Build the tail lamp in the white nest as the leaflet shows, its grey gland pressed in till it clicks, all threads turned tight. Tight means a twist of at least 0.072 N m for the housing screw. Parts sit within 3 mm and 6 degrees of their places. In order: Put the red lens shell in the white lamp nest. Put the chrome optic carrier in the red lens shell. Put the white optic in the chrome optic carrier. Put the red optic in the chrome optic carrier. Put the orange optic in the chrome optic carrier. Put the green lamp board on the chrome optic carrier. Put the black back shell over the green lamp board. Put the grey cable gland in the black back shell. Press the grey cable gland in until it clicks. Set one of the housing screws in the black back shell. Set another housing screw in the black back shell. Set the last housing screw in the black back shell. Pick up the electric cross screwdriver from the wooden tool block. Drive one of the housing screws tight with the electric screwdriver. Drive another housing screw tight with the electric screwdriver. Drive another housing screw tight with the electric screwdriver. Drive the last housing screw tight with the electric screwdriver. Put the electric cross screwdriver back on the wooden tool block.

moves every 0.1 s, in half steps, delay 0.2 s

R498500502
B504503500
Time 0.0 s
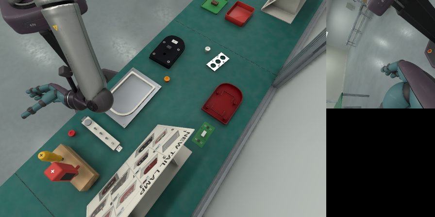C568 R391621305410502456461540583096t515488623i521606624m504606625r487607622l472604602e433542354

B515510500
R500500500 B529519500
B537525500
B536525500
B527519500
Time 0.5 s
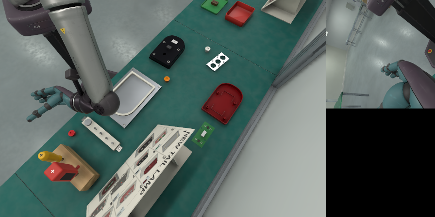C568 R399621301410503456461540583096t515488623i521606624m504606625r487607622l472604602e439542351

B513509500
hold
hold
R496498500
hold
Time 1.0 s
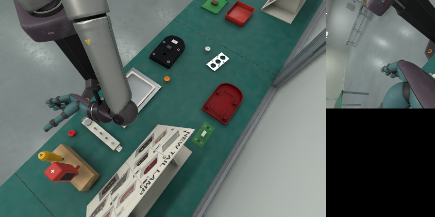C568 R409621296410502456461540583096t515488623i521606624m504606625r487607622l472604602e451541345

hold
hold
hold
hold
Rt500497499i500504498m500502499
Rt500489495i500512494m500508496r500505498l500502499
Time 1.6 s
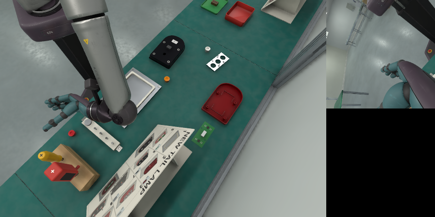C568 R409621296410502456461540583096t515488623i521606624m504606625r487607622l472604602e451542345

Rt500482489i500520487m500513492r500511493l499507495
Rt501480486i500521485m500519486r500520486l498515488
Rt503486488i500514488m500513489r500515489l498517485
Rt501492493i500508493m500510492l499512488
Rt498497496i500503496m500506495r500507494
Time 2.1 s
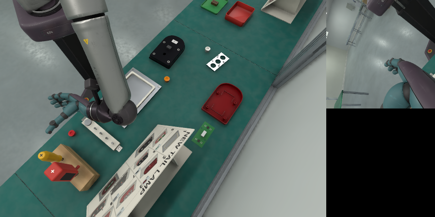C568 R409621296410502456461540583096t516467610i521626610m504625613r487624610l470617592e451542345

Rt498499498i500501498m500504497l499504495
R498500502l499503496
R504502502500502498500
R512504504502506496500l499503497
R528508507504512492500
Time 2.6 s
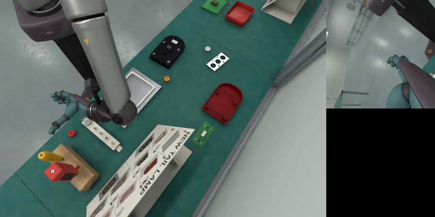C568 R409621296410502456461540583096t515464606i521629607m504630608r487631604l470622587e451542345

R544512509504518488500
R564518513506526482500
R580522516506534478500
R594526518507540474500
R600528520507544472500
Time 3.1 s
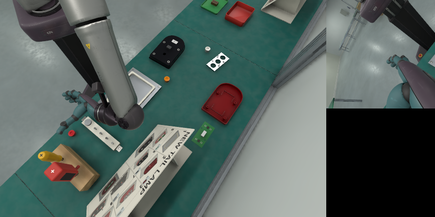C568 R417624298407510466472540587096t515464606i521629607m504630608r487631604l469625583e451544343

R604530520505544470500
R604530522505544470500
R606530522503546468500
R606530522501546468500
R604530522499546468500
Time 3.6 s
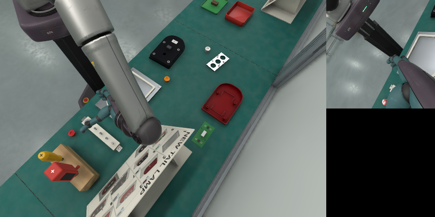C568 R437630303404528493505539592096t515464606i521629607m504630608r487631604l469625583e449551337

R604530522497546470500
R604532522495546470500
R604530524493546470500
R602532524489546470500
R602530524489546470500e496506496
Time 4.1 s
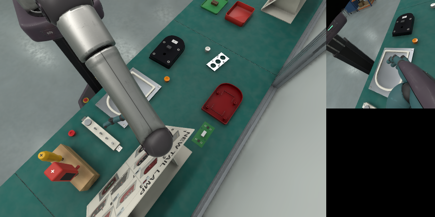C568 R458637308414547520540536585096t515464606i521629607m504630608r487631604l469625583e446559332

R604532524487548472500
R603532526485548472500
R603532526483548472500
R601532528481546474500
R601530528481546474500
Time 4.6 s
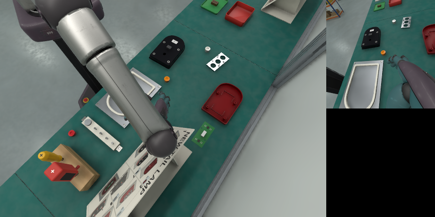C568 R478644313434564539569531565096t515464606i521629607m504630608r487631604l469625583e446560330

R603532528478546476500
R603532528476546478500
R603532528476546478500
R601532530474546479500e517468530
R601532530472548481500
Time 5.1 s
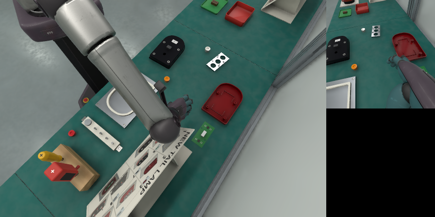C568 R499651319458578546589526538096t515464606i521629607m504630608r487631604l469625583e446555332

R601534532472548483500
R601534532470548485500
R601534532470546485500
R603534532468546487500
R603534534468546489500
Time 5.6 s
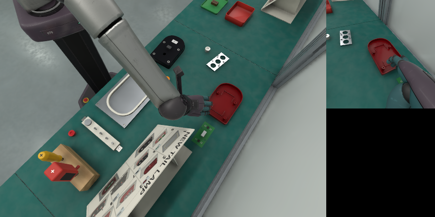C568 R520658324481589541598519505096t515464606i521629607m504630608r487631604l469625583e450550339

R603532534468546491500
R603534534468546495500
R603534534466546497500
R605536534466546497500
R605536534466546499500
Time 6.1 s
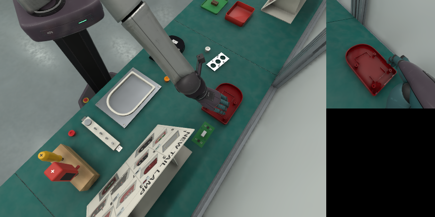C568 R541665330496596526595512473096t515464606i521629607m504630608r487631604l469625583e459550350

R599538532468542499500
R591540530472536499500
R577538530476528500500
R559538525480522500500
R540534521486514500500
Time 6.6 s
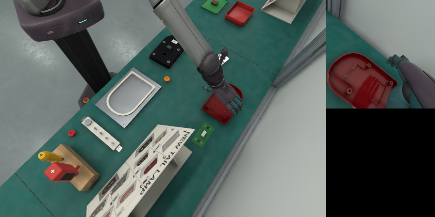C568 R560674334499600508584505445096t515464606i521629607m504630608r487631604l469625583e475565380

R520530514
R508518508
hold
hold
hold
